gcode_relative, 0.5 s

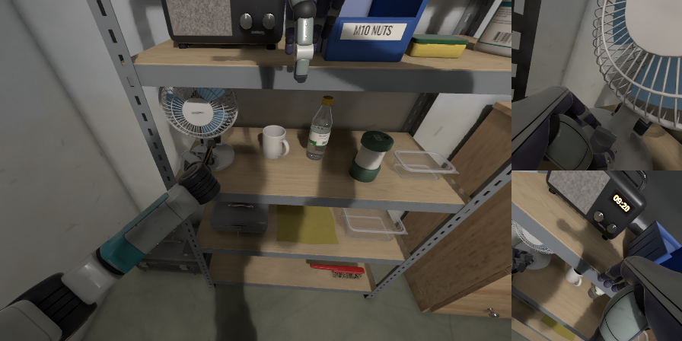R 450 -29 1183, 0 0 -100, 100 0 0, 93, tips 15 -10 122, 21 103 119, 4 105 123, -13 105 119, -28 101 98. L 659 198 847, 84 -27 -47, -30 -95 0, 14, tips 16 -22 122, 16 -69 123, 7 -32 71, -8 -28 66, -17 -31 57. Camera 147 5 1247, 75 5 -66, 6 -100 0

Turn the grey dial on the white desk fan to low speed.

T2 G91 G1 X-20.4 Y1.3 Z5.9 A0.0 B-0.2 C12.3 S28.0
T2 M100 (thumb) -0.6 7.1 -0.2
T2 M100 (index) -0.6 -11.2 0.2
T2 M100 (middle) -0.5 -2.0 11.8
T2 M100 (ring) -1.0 -1.9 8.7
T2 M100 (little) -1.8 -0.6 8.3
